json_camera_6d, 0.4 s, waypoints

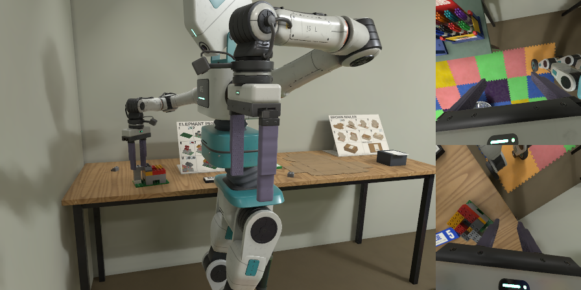R -346 89 1314, 0 98 20, -46 18 -87, 52. L 55 61 531, 0 98 20, -25 -19 95, 128. Base. Camera 1257, 1 -98 -20
{"right": {"position": [-0.346, 0.089, 1.314], "rotation": [0.888, 0.093, -0.451, -0.461, 0.178, -0.870], "gripper": 0.052}, "left": {"position": [0.055, 0.061, 0.531], "rotation": [-0.968, 0.046, -0.247, -0.251, -0.194, 0.948], "gripper": 0.128}, "base": [0.000, 0.000, 0.000]}

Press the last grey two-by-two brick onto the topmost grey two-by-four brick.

{"right": {"position": [-0.345, 0.088, 1.314], "rotation": [0.888, 0.094, -0.451, -0.460, 0.177, -0.870], "gripper": 0.052}, "left": {"position": [0.057, 0.061, 0.532], "rotation": [-0.968, 0.044, -0.247, -0.251, -0.194, 0.948], "gripper": 0.128}, "base": [-0.048, 0.000, 0.000]}
